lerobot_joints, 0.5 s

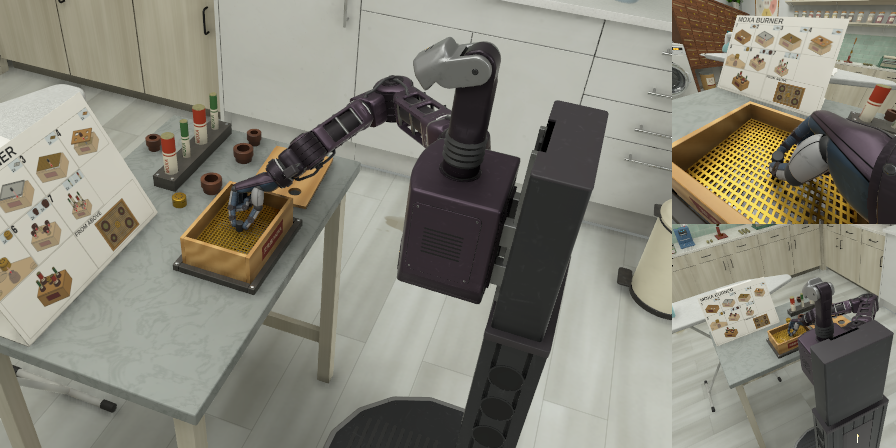R joints 77 52 -91 123 -139 41 -87, 478 -26 62, 0 59 -81, 99 13 9, 5, tips 13 26 104, 13 49 106, 6 38 52, -9 36 47, -18 36 42. Torso joints 556. Base. Camera -91 988 996, 26 -73 -63, -93 -37 5
{"j1.pos": 77.3, "j2.pos": 52.1, "j3.pos": -91.2, "j4.pos": 123.2, "j5.pos": -139.3, "j6.pos": 41.0, "j7.pos": -86.7, "grip.pos": 6, "thumb_x.pos": 12.8, "thumb_y.pos": 25.7, "thumb_z.pos": 104.0, "index_x.pos": 13.2, "index_y.pos": 49.1, "index_z.pos": 105.5, "middle_x.pos": 5.8, "middle_y.pos": 37.7, "middle_z.pos": 52.3, "ring_x.pos": -8.9, "ring_y.pos": 36.0, "ring_z.pos": 47.1, "little_x.pos": -18.5, "little_y.pos": 35.6, "little_z.pos": 42.4, "t1.pos": 556.4, "forward.pos": 0.0, "left.pos": 0.0, "turn_left.pos": 0.0}

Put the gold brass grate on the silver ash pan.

{"j1.pos": 76.1, "j2.pos": 52.0, "j3.pos": -91.3, "j4.pos": 122.8, "j5.pos": -140.5, "j6.pos": 40.5, "j7.pos": -86.5, "grip.pos": 0, "thumb_x.pos": 13.3, "thumb_y.pos": 31.4, "thumb_z.pos": 102.5, "index_x.pos": 14.7, "index_y.pos": 43.2, "index_z.pos": 103.6, "middle_x.pos": 5.8, "middle_y.pos": 37.8, "middle_z.pos": 52.3, "ring_x.pos": -8.6, "ring_y.pos": 35.8, "ring_z.pos": 47.0, "little_x.pos": -18.1, "little_y.pos": 35.6, "little_z.pos": 42.2, "t1.pos": 556.3, "forward.pos": 0.0, "left.pos": 0.0, "turn_left.pos": 0.0}
